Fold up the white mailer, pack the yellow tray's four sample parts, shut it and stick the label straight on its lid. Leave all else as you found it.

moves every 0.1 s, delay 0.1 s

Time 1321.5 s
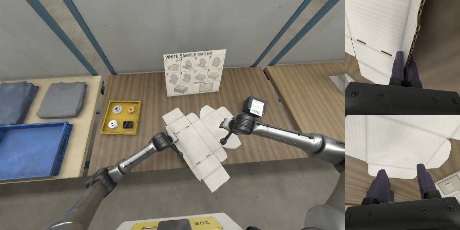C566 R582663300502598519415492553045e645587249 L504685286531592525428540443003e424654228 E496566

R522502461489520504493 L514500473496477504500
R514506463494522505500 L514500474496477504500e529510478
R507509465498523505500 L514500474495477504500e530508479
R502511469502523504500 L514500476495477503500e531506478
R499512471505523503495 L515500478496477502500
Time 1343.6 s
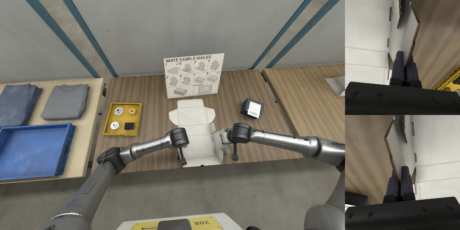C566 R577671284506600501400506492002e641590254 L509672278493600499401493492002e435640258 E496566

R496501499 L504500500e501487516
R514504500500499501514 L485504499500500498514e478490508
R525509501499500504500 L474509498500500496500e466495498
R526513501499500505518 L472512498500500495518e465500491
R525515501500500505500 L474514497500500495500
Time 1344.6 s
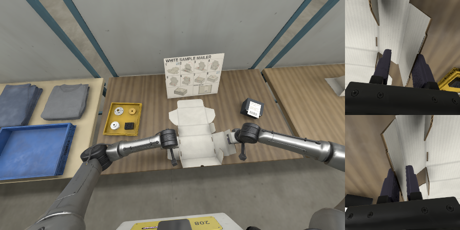C566 R588671284500600500400500496024e647584244 L497671278500600500400500495048e418634259 E496566

R486480482500521500500 L506479509500515500540
R482493478500526500500 L508490512500519501537
R480501477499527500500 L509496513500521501500
R480503477499528500500 L508499513500522500500
R481503476500528500500 L508500513499522500500
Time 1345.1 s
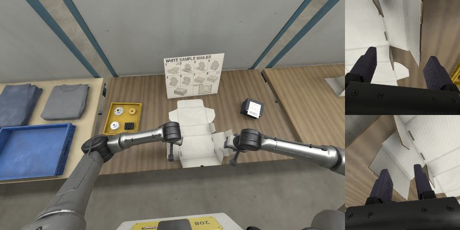C566 R579666273500600500409500541040e647586243 L501665284499600500405499530093e422628267 E496566

R480503476500528500500e495510506 L508500513500522500500
R481503477500528500500 L509500513500522500500
R480503477501528501500 L508501513500521500500
R478506476502527504500 L508501513500521500500
R476510476505525508500 L508501513500522500500
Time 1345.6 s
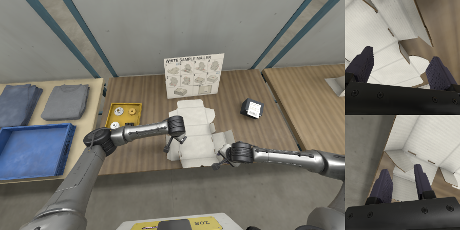C566 R567668261498600502441497581040e644593247 L504665292499600500424499566094e425622274 E496566

R476515480509520513500 L508502514500522500500
R476517484513515518500 L508504514500521500500
R477519487517509520500 L507506513500521500500e507489509
R479519488518505520500 L506507513500521499500
R484514491514502516500 L504507512500516500500
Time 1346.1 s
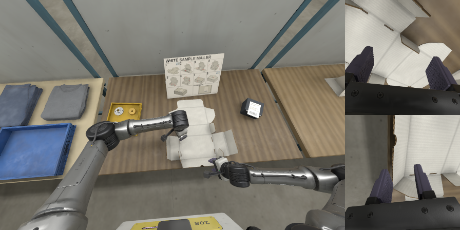C566 R555677253470591529470462588040e644603237 L508668300500600500457500590094e430616279 E496566

R489510494510501512500e501514471 L503507509500512500500
R491508496509501510500e501517461 L502507507500510500500
R491508494508502509500e499517457 L501508506500509500500
R491508495509502509500e496516454 L501509507500509500500
R492509496509502510500e493516450 L501510509500510500500
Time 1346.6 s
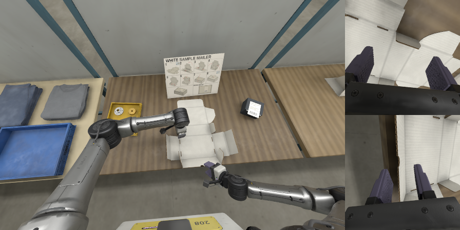C566 R550682248455577545482443580040e644612215 L510672303499600500476500597094e433615279 E496566

R492509496509502510500e489517447 L501512508500510500500
R491508495509502510500e485517445 L501513508501510500500
R492507495508502508500e483514449 L500511507501509500500
R497505497505501504500e489507469 L500505504
L500501502
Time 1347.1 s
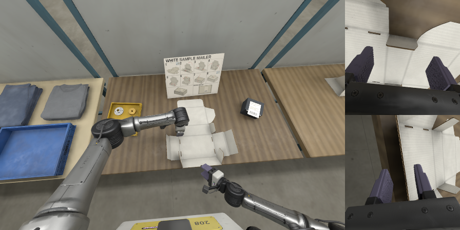C566 R546686246445563556494431572040e637619190 L511678306499600501492499600094e435615280 E496566

R500500501
hold
R500502501500500500490 L500502499
R500509509e495507501 L501507499499500499500
R500516516500500500480e491513502 L501512499
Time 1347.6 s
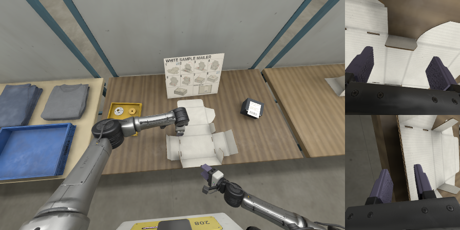C566 R545687249445562556493430571034e636620192 L510678308500600500491500600094e435616280 E496566

R499518517e490514503 L500514499
R500516514e492512503 L500513499
R501509508e495507502 L501507499
Re499502501
hold
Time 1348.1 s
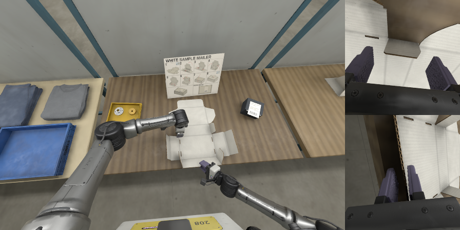C566 R546694254445562556494430571020e633625191 L511684306500600500492500600094e437618278 E496566

R500500500500499500480
hold
R500500500500500500500
hold
hold
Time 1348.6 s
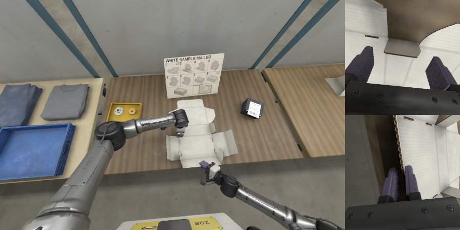C566 R546694253445562556493430571004e633625191 L511684306500600500492500600094e437618278 E496566

hold
R500500500
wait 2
R500498502494500499500e505497513 L500508500
R499497505487500499500 L500515500
R500496508482500498500e512492540 L501517500
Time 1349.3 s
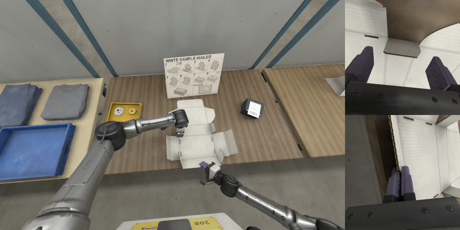C566 R546693254445566552494435576003e635624198 L511686306500600500492500600094e438620277 E496566

R501495509477500498500e510492542 L501516500500500500500
R500496509474499498500e507493544 L500517499
R499496510473499498500e503495546 L499516499
R499497510474500497500 L500510497
R499498509476500497500 L500503495
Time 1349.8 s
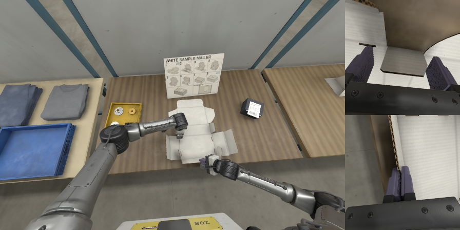C566 R545691259448583518492474596003e638621220 L511695306500600500492500600094e440623275 E496566

R499499507481500498500 L500500493
R500500505486500499500 L500500493
R500500502492500499500 L500500494
L500499496
L501497496
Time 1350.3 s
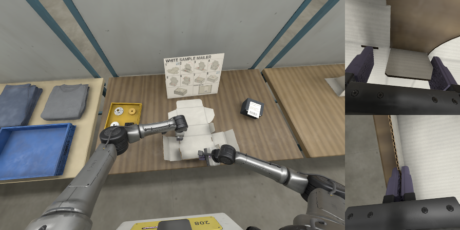C566 R545690262450586495490500600003e636621228 L511695303500600500492500600094e439623275 E496566

L501495495
L501493494
L501491492
L501488488
R499501502 L501487485
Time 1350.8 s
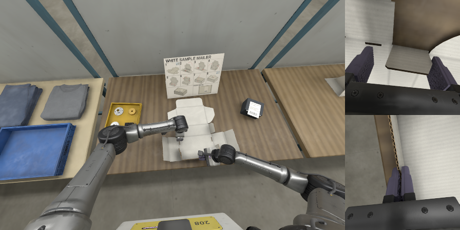C566 R545690261450586495489500599003e636621228 L512691301500600501492499600094e437622275 E496566

L502487481498500500500
L502487477497500500500
L503490474496500499500
L503493472495500499500
L502497471495500500500e498502497
